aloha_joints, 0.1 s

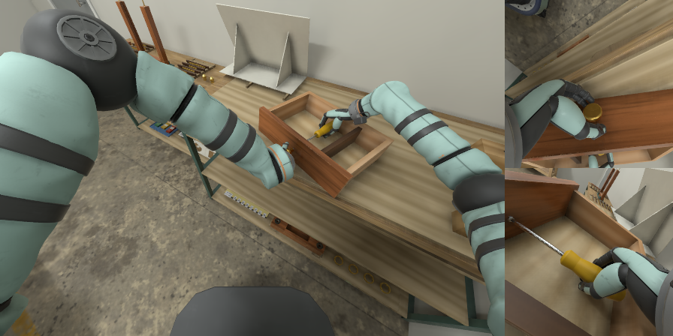R joints 64 54 -37 68 110 -76 8, 643 -257 39, -13 18 -97, 83 56 -1, 0, tips 12 33 103, 17 45 104, 4 41 103. L joints 124 19 -116 102 51 -50 -30, 536 -110 64, 93 -34 -14, 22 22 95, 41, tips 13 -13 104, 20 -66 105, 5 -66 105. Torso joints 192. Base. Head 0 42. Camera 176 -3 463, 60 0 -80, 0 -100 0
[2.157, 0.338, -2.031, 1.782, 0.894, -0.866, -0.532, 0.50, 0.013, -0.013, 0.104, 0.020, -0.066, 0.105, 0.005, -0.066, 0.105, 1.111, 0.935, -0.645, 1.192, 1.919, -1.325, 0.135, 0.00, 0.012, 0.033, 0.103, 0.017, 0.045, 0.104, 0.004, 0.041, 0.103, 0.192, 0.000, 0.000, 0.000, -0.001, 0.732]

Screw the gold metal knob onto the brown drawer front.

[2.133, 0.399, -2.007, 1.779, 0.892, -0.728, -0.577, 0.52, 0.013, -0.013, 0.104, 0.020, -0.067, 0.105, 0.005, -0.066, 0.105, 1.111, 0.936, -0.646, 1.198, 1.917, -1.323, 0.139, 0.00, 0.016, 0.047, 0.098, 0.017, 0.033, 0.100, 0.004, 0.041, 0.103, 0.192, 0.000, 0.000, 0.000, -0.001, 0.732]
